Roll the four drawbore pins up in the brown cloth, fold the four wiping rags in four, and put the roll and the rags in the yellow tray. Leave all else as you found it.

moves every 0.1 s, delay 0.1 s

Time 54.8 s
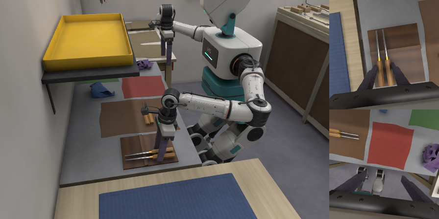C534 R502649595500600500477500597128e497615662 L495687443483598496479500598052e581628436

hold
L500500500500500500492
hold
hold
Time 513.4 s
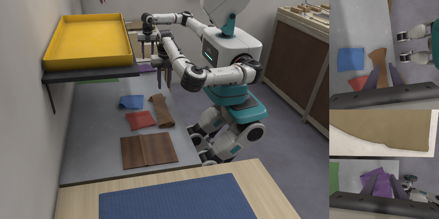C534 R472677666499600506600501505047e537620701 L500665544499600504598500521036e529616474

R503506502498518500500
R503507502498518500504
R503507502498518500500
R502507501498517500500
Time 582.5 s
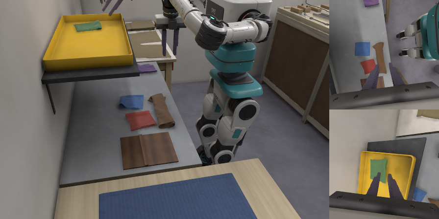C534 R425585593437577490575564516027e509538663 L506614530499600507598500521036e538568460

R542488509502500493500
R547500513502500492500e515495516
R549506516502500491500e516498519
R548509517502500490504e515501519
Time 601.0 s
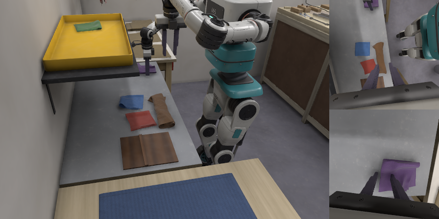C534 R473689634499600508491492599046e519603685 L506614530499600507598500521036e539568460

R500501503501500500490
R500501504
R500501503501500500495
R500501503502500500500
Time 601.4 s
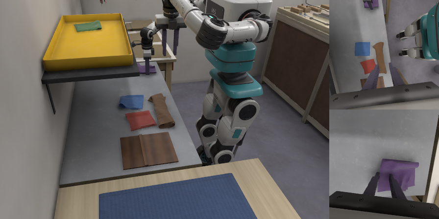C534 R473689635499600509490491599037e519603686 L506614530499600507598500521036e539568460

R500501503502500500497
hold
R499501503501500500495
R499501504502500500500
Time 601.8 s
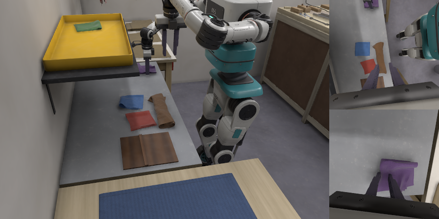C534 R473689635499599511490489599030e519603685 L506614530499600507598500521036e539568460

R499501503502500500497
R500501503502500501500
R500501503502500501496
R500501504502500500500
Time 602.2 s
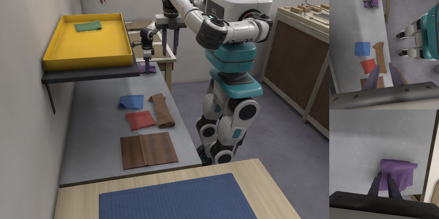C534 R473689636498599513490487599023e519603685 L506614530499600507598500521036e539568460

R499501503502500500500
hold
R499501502
hold
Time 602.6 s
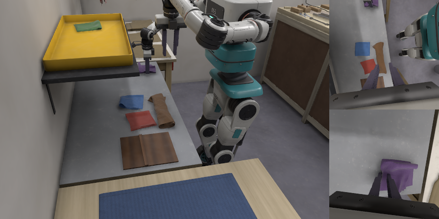C534 R473689637498599515490485598020e518603685 L506614530499600507598500521036e539568460

hold
R500501503501500500496
R499501503501500500492
R499501503502500500500
R499501503
R500501502501500500497
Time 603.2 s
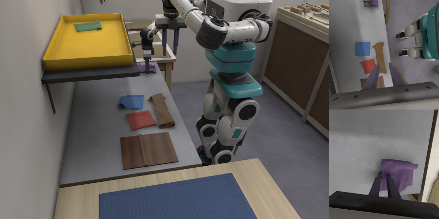C534 R473689637499599515490485598020e518603685 L506614530499600507598500521036e539568460

R499501502501500501496
R500500502
hold
R500501501
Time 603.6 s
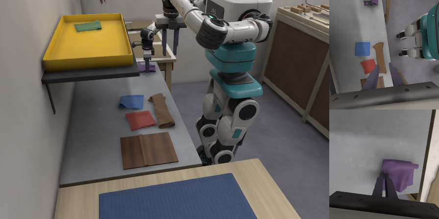C534 R473689639498598517490483598008e518603685 L506614530499600507598500521036e538568460

R499501500500500500497
hold
R500501501
hold
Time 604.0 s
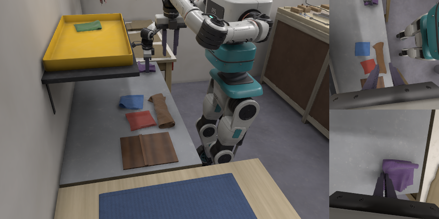C534 R473689639498598517490483598005e518603685 L506614530499600507598500521036e539568460

hold
R500501501500500499490
hold
hold
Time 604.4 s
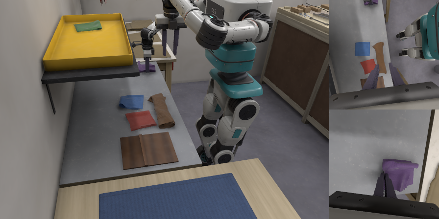C534 R473688639498598517490483598004e518603685 L506614530499600507598500521036e539568460

R499502501
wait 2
R500500501
R500497501499500500500
R500494502
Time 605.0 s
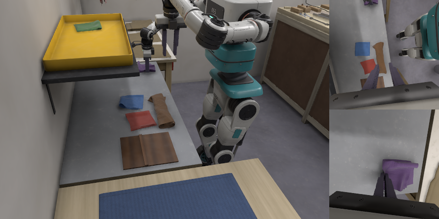C534 R473688639498598517490483598004e518602685 L506614530499600507598500521036e539568460

R500491502498500500500
R500488502
R499486503498500500500
R499485504498500500500
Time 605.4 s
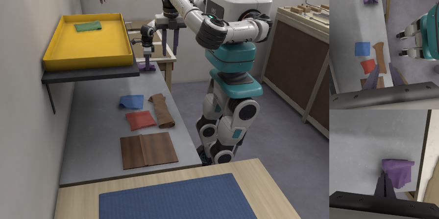C534 R473685640498599515490485598002e520600687 L506614530499600507598500521036e538568460

R500484504498500499500
R500481505498500499500
R499479506497500500500
R500479507497500500500
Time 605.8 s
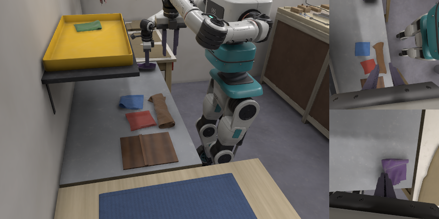C534 R472677642499599512490488599002e522597690 L506614530499600507598500521036e539568460

R500479506497500499500
R500479503497502499500
R500480500497503500500
R500480498497504500500
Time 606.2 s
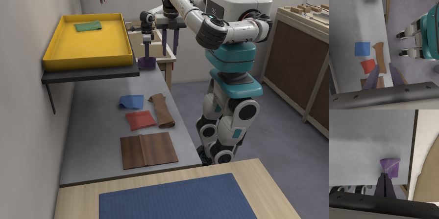C534 R472669645499600508490492599002e525592693 L506614530499600507598500521036e539568460

R500480497497505499500
R499481496497506499500
R500483496497506500500
R500484495497508501500
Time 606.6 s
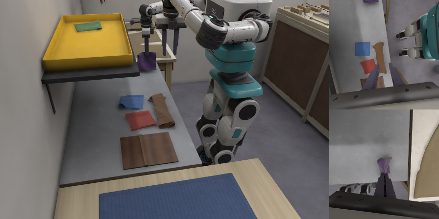C534 R472660644500600503497497600002e526590694 L506614530499600507598500521036e539568460

R500486494498510501500
R500488492498512501500
R500489490499513501500
R501490489499514501500e496497498
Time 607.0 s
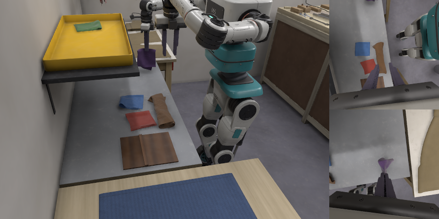C534 R472653641498600499513501599002e526589695 L506614530499600507598500521036e539568460

R501490487499515501500e494495497
R501491485499515502500e494499496
R501492485499514502500
R501492485498514501500
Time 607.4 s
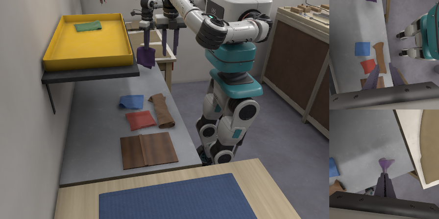C534 R473648635496600499535503594002e524588693 L506614530499600507598500521036e538567460

R501491484498514501500
R502491484499514502500
R502491484499514502500
R502490485499514502500
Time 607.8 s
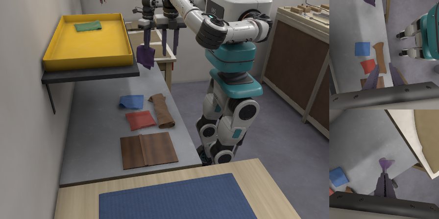C534 R473645628493600498554505584002e520588691 L506614530499600507598500521036e538567460

R502490486498515501500
R502489486497515501500
R502489485497514502500
R502489485498514502500
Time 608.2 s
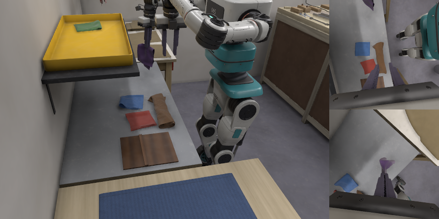C534 R474640622490599497571509570002e517589688 L506614530499600507598500521036e538567460

R502489485498514502500
R502489485497514502500
R502488486497514502500
R502488485497514502500
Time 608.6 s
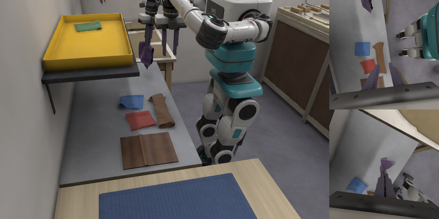C534 R475636616486599496582513555002e513589685 L506614530499600507598500521036e538567460

R502488484497514502500
R503488484497514502500
R503489485498514502500e490491491
R502491489498511501500e492488491
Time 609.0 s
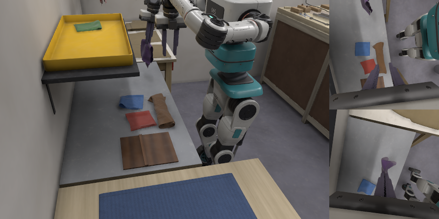C534 R476630608482598495593519533002e509588680 L506614530499600507598500521036e538567460

R501493492498507501500e495492494
R501497496499504500500e498496499
hold
hold
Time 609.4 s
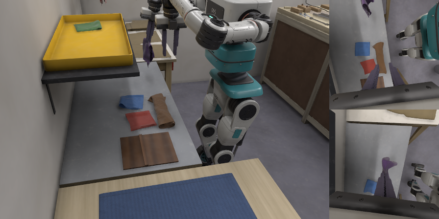C534 R477627605480598496596521521002e506584677 L506614530499600507598500521036e539568460

hold
hold
hold
hold
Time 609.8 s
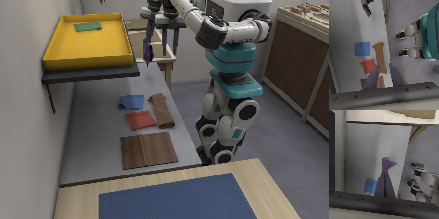C534 R477627605480598496596520521002e506584677 L506614530499600507598500521036e539568460

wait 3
R500492499500500502500
R500484498500500503500e499489501
R500476497499500504500e499480500
R500470497499500504500e500476500
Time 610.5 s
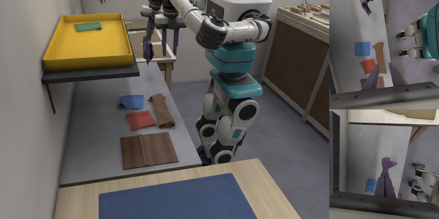C534 R477624605478597495595522521002e506582677 L506614530499600507598500521036e538568460

R500468496499500504500e499476498
R501469495499500504500e500475498
R501469494499500505500e500477497
R500469494499500505500e500479496
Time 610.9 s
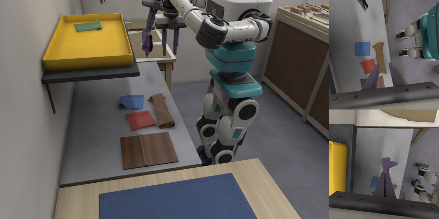C534 R477610603471596494593529520002e506571677 L506614530499600507598500521036e539567460

R500470494499500505500e502476496
R500470493499500505500e502476495
R500470492499500505500e503475495
R500471493499500505500e504477495
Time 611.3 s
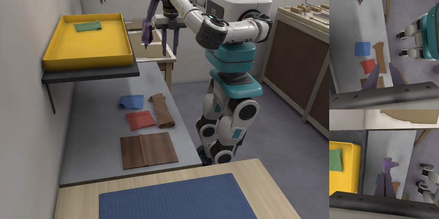C534 R477596600464593492591537520002e506561675 L506614530499600507598500521036e538568460

R500470492498500505500e504479495
R499470491498500506500e505478494
R497469490498500507500e505478492
R495468488499500507500e503480490
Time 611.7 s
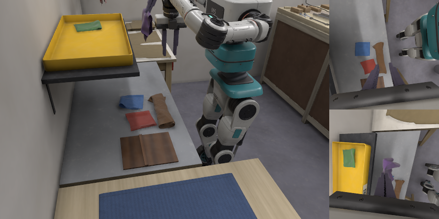C534 R477583596457590491588544519002e508551672 L506614530499600507598500521036e538567460

R493467487499500507500e505477489
R491468486498500507500e506477489
R490469485498500508500e503482488
R488472485498500508500e501486486
